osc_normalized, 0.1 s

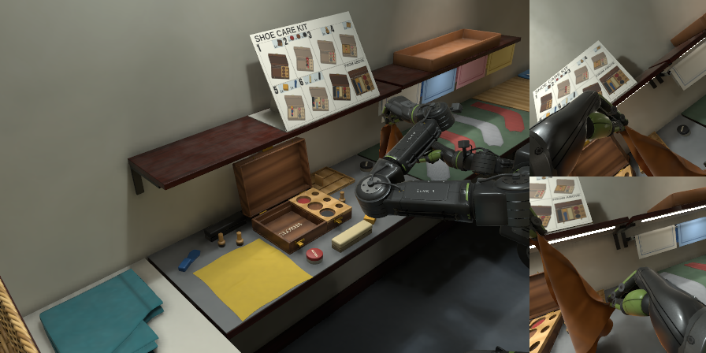R 507 -90 153, 69 55 -47, 72 -59 36, 0, tips 17 43 125, 26 47 125, 5 44 124, -10 43 56, -22 42 51. L 536 9 319, 62 -14 -77, -75 15 -64, 0, tips 15 -44 125, 26 -47 125, 6 -49 126, -10 -43 56, -22 -42 51. Base. Camera -309 1176 913, 69 -54 -48, -64 -77 -6

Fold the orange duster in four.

[0.030, -0.028, 0.029, -0.075, 0.001, 0.025, 1.00, 0.000, 0.000, 0.000, 0.000, 0.000, 0.000, 0.000, 0.000, 0.000, 0.000, 0.000, 0.000, 0.000, 0.000, 0.000, 0.019, 0.012, -0.016, 0.003, 0.016, -0.001, 1.00, 0.000, 0.000, 0.000, 0.000, 0.000, 0.000, 0.000, 0.000, 0.000, 0.000, 0.000, 0.000, 0.000, 0.000, 0.000, 0.000, 0.000, 0.000]
